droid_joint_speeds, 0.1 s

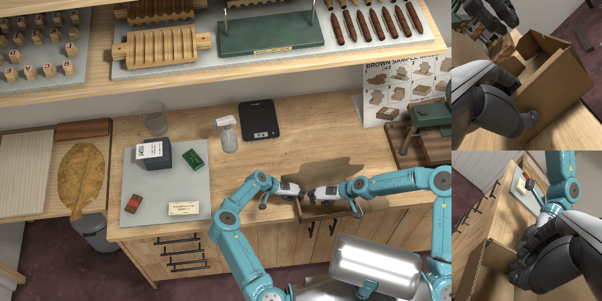R joints 124 17 -139 108 16 -3 89, 462 5 138, 17 13 -98, 29 94 18, 20, tips 15 29 125, 21 64 126, 4 64 126. L joints 88 28 -114 65 -24 46 90, 526 81 42, 0 -24 -97, 0 97 -24, 8, tips 16 -43 121, 21 -66 125, 4 -66 125. Torso joints 378. Base. Camera -240 290 1676, 54 2 -84, -8 -99 -8

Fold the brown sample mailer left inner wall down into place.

[0.00, -0.60, 0.05, -0.31, -0.04, 0.05, -0.13, 0.79, 0.000, 0.000, 0.000, 0.000, 0.000, 0.000, 0.000, 0.000, 0.000, 0.00, -0.01, 0.00, -0.02, 0.00, 0.01, 0.00, 1.00, 0.000, 0.000, 0.000, 0.000, 0.000, 0.000, 0.000, 0.000, 0.000, 0.000, 0.000, 0.000, 0.00]
